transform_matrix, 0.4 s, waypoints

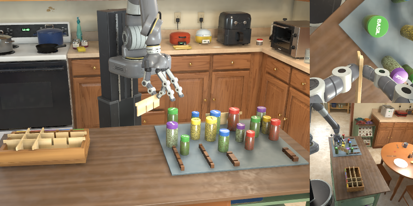R 393 -163 190, 13 -1 -99, 96 23 12, 0, tips 0 -14 175, 30 100 175, 0 8 177, -30 95 176. Base. Camera 1414 -1100 660, -69 63 -35, 67 74 0
matrix: -0.230 0.965 0.128 0.393 0.972 0.233 -0.010 -0.163 -0.039 0.122 -0.992 0.190; gripper: 0.000; thumb: 0.000 -0.014 0.175; index: 0.030 0.100 0.175; middle: 0.000 0.008 0.177; ring: -0.030 0.095 0.176
base: 0.000 0.000 0.000

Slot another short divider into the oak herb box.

matrix: -0.498 0.859 0.124 0.342 0.865 0.501 0.001 -0.272 -0.061 0.107 -0.992 0.193; thumb: 0.000 0.005 0.165; index: 0.030 0.099 0.175; middle: 0.000 -0.022 0.160; ring: -0.030 0.095 0.177
